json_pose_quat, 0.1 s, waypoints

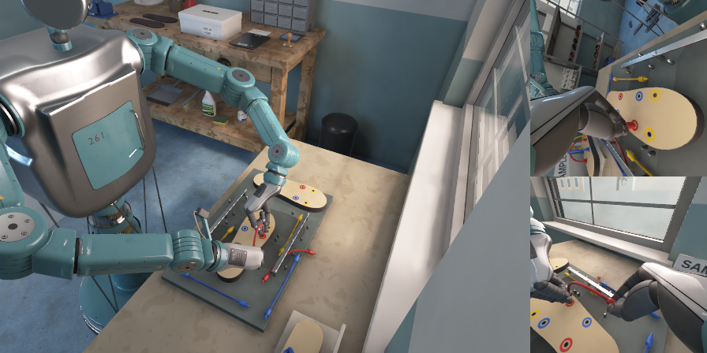R 601 -48 114, -15 57 -81, 97 25 0, 1, tips 16 36 125, 16 58 127, 7 45 63. L 572 73 72, 36 -19 -91, 51 86 1, 0, tips 14 -41 125, 16 -57 127, 7 -44 67. Base. Camera 841 -498 817, -32 68 -65, 89 45 3
{"right": {"position": [0.601, -0.048, 0.114], "rotation": [0.244, -0.581, -0.753, -0.190], "gripper": 0.001, "thumb": [0.016, 0.036, 0.125], "index": [0.016, 0.058, 0.127], "middle": [0.007, 0.045, 0.063]}, "left": {"position": [0.572, 0.073, 0.072], "rotation": [0.202, 0.259, 0.943, -0.048], "gripper": 0.000, "thumb": [0.014, -0.041, 0.125], "index": [0.016, -0.057, 0.127], "middle": [0.007, -0.044, 0.067]}, "base": [0.000, 0.000, 0.000]}

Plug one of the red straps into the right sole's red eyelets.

{"right": {"position": [0.602, -0.048, 0.114], "rotation": [0.243, -0.582, -0.753, -0.189], "gripper": 0.000, "thumb": [0.016, 0.044, 0.122], "index": [0.017, 0.049, 0.124], "middle": [0.007, 0.045, 0.064]}, "left": {"position": [0.571, 0.076, 0.062], "rotation": [0.200, 0.259, 0.944, -0.044], "gripper": 0.001, "thumb": [0.015, -0.050, 0.122], "index": [0.018, -0.044, 0.123], "middle": [0.007, -0.044, 0.069]}}
